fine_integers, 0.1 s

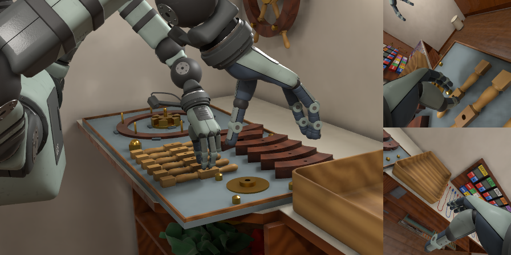R 441 -411 240, 0 1 -100, 100 7 0, 81, tips 13 -10 103, 18 89 104, 3 90 105, -11 90 102. L 418 50 50, 0 0 -100, -25 97 0, 24, tips 13 -21 105, 20 -58 105, 5 -58 105, -8 -34 56. Base. Camera 267 -1051 438, 11 96 -27, 99 -14 -7
44123,-41099,24032,-21439,-22907,-89,8060,1253,-1035,10329,1775,8899,10427,330,8962,10528,-1055,8989,10218,41768,5003,5046,4012,-31125,18,2402,1291,-2119,10459,1975,-5775,10518,527,-5786,10515,-839,-3368,5599,0,0,0

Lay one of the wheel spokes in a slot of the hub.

44134,-41108,24027,-21436,-22906,-93,8060,1251,-1032,10330,1776,8896,10428,329,8961,10529,-1056,8988,10219,41823,5001,4793,4156,-31177,-57,2394,1305,-2118,10464,1971,-5827,10589,524,-5759,10567,-840,-3363,5603,-3,-12,2
